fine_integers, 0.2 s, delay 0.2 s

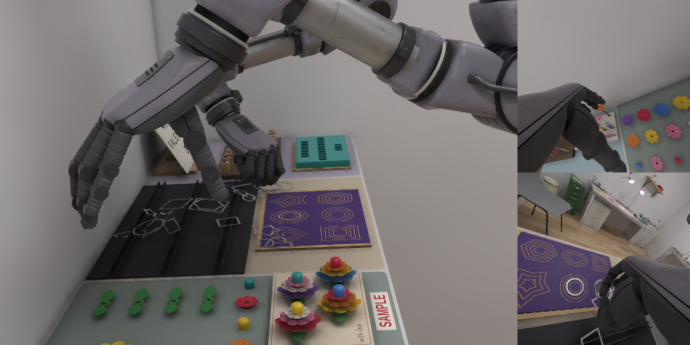R 169 -332 70, 0 0 -100, -66 75 0, 0, tips 15 39 108, 21 52 110, 5 44 64, -12 42 57, -28 39 52. L 394 281 283, 0 0 -100, -100 0 0, 96, tips 15 12 123, 26 -105 124, 5 -106 125, -16 -106 122, -40 -102 103. Base. Camera 429 930 500, -19 -94 -30, -97 22 -7
16874,-33188,6993,-11146,29324,6,0,1543,3916,10804,2125,5158,10979,500,4413,6421,-1168,4212,5716,-2754,3929,5227,39363,28135,28276,22207,-22189,14,9600,1501,1198,12309,2592,-10543,12443,500,-10620,12530,-1612,-10636,12167,-3973,-10203,10318,0,0,0

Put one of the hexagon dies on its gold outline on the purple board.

6694,-38417,4380,-15317,27383,73,32,1639,4311,10614,2126,4765,10759,500,4414,6412,-1144,4131,5761,-2714,3857,5301,39373,28137,28278,22226,-22194,2,9600,1500,1198,12308,2592,-10543,12443,500,-10620,12530,-1612,-10636,12167,-3973,-10203,10318,-15,-24,0
